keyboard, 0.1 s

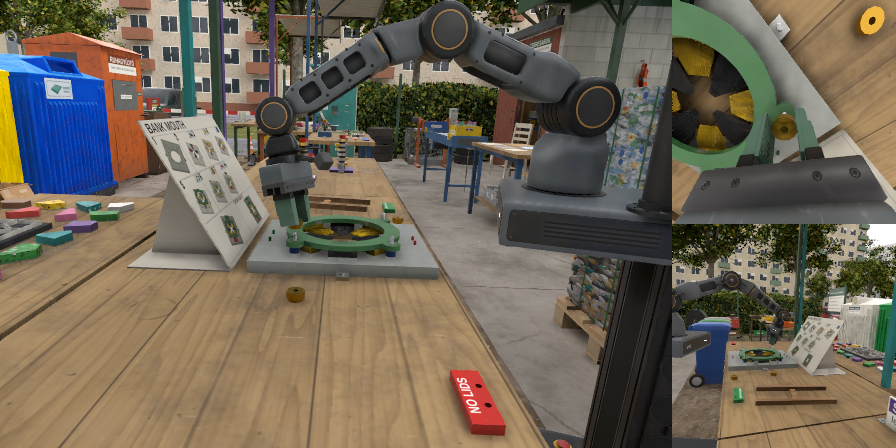R -71 209 809, 20 97 -14, -51 -2 -86, 28. Base. Camera 302, 1 26 97, 100 -3 0

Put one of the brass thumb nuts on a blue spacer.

> f3 x10
